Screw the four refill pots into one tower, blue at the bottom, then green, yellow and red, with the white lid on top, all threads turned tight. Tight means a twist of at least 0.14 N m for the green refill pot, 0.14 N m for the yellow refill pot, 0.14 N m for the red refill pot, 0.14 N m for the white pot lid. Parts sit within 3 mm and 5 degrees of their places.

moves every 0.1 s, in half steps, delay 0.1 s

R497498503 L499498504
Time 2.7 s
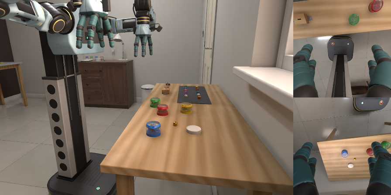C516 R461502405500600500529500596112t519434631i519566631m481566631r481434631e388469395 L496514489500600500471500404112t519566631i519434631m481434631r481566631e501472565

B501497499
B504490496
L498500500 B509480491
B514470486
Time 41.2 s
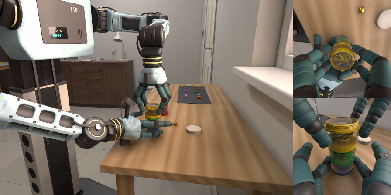C516 R503567396572519567568500427112t519434631i519566631m481530637r481470637e403517335 L504553397500600500591500459038t518526631i519472631m481473631r481527631e510483472

Lt500495500i500505500m500505500r500500501
Lt500501500i500505500m500500499r500501500
Lt500499500i500501500m500502500r500498500
Lt500490497i500513496m500515496r500483495
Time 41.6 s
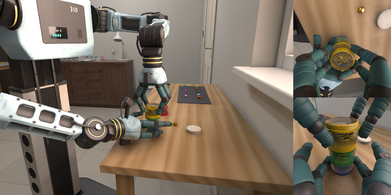C516 R503567396572519567568500427112t519434631i519566631m481530637r481470637e403517335 L504553397500600500591500459034t518526631i519476631m481473631r481528631e510483472

Lt500480493i500526490m500528490r500470489
Lt500476490i500534484m500535484r500464483
L500498502500504500500m500535484
L500500502500526500500t500479492
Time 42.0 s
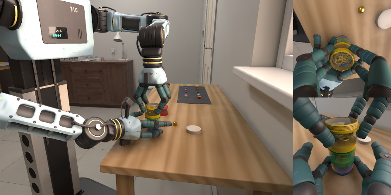C516 R504567396572519567568500427112t519434631i519566631m481530637r481470637e403517335 L504553397500600500591500458027t519521630i519478631m481475631r481524631e510484472

L500500502500554498500i500533484m500535483
L500502502500588498500t499480492
L498502502500614498500
L500504502500628500500
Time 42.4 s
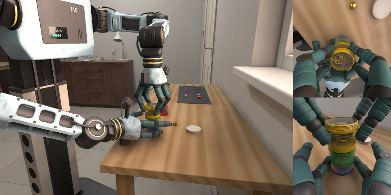C516 R504567396572519567568500427112t519434631i519566631m481530637r481470637e403517335 L504553397500600500568500427027t519521630i519478631m481476631r481524631e510483472

L500504502500636500500e499492494
L499506504500638500500
L497506503500638498500
L497508503500638500500
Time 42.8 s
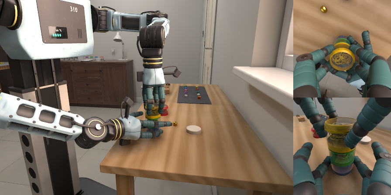C516 R503567396572519567568500427112t519434631i519566631m481530637r481470637e403517335 L504553397500600500499500400027t519521630i519478631m481476631r481524631e510482471

L497510503500638500500
L499510504500638500500
L499510504500638500500
L499510504500638500500
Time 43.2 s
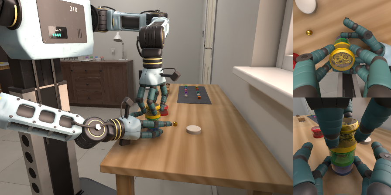C516 R503567396572519567568500427112t519434631i519566631m481530637r481470637e403517335 L504554397500600500430500429027t519521630i519478630m481476631r481524631e510481471

L499510504500638500500
L499510506500638500500
L499510506500638500500
L499510506500638500500
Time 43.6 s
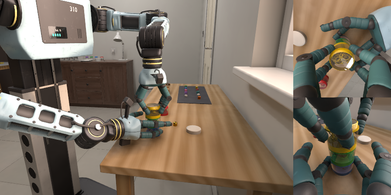C516 R503567396572519567568500427112t519434631i519566631m481530637r481470637e403517335 L504554397500600499400500498027t519521630i519478630m481476631r481524631e510481471

L499510504502636500500
L501510504502628500500
L501510504502614500500
L501510506500590500500i501532484m501534484r501466484
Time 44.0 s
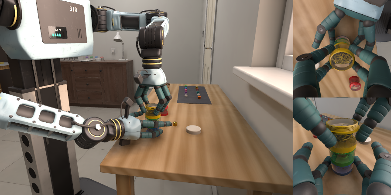C516 R503567396572519567568500427112t519434631i519566631m481530637r481470637e403517335 L504554397500600500424500565027t519521630i519478630m481476631r481524631e510481471

L501510504500568500500
L501510504500542500500
hold
hold
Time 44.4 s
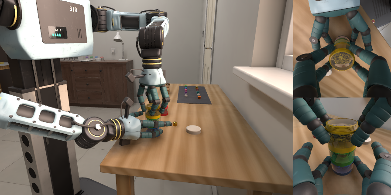C516 R503567396572519567568500427112t519434631i519566631m481530637r481470637e403517335 L504554397500600499446501584027t519521630i519478630m481476631r481524631e510481471

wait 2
L500502502t499485495i501525489m501526489r501473489
L500492502500498500500t500495499i500509498m500509498r500491498
L500472502500478500500t500501500i500499500m500499500r500501500
L499450504500452500500t500503500i500497500m500497500r500503500
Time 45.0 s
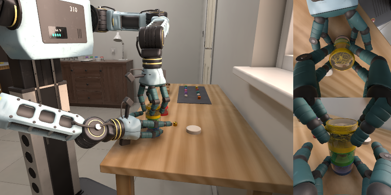C516 R504567396572519567568500426112t519434631i519566631m481530637r481470637e403517335 L504553397500600500446501584029t520522630i519477631m481475631r481525631e510480471

L501444521498414500500t500505500i500496500m500495500r500504500e509466525
L507454543498382500500t499516501i500485500m500486500r500514500
L513478567500362500500t499514501i500486500m500489500r500512500
L518494580500352502500i500490500r500509500
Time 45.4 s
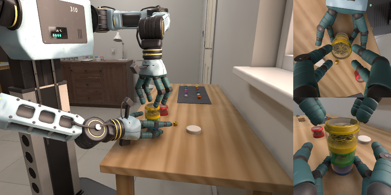C516 R503567396572519567568500427112t519434631i519566631m481530637r481470637e403517335 L505546400501600499413501550047t519532631i519469631m481467631r481533631e512476477

L521506587500350502500r500503500
L521512589500350502500
L521518589500350502500i500499500
L519520588500350502500
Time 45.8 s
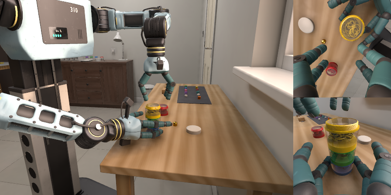C516 R504567396572519567568500427112t519434631i519566631m481530637r481470637e403517335 L508547414501600499405500470060t519538631i519462631m481462631r481538631e513476491

L519522586500350500500e494506579
L519524586502350502500e490506578
L520528585502350502500e487508575
L518532584502350502500e484514570
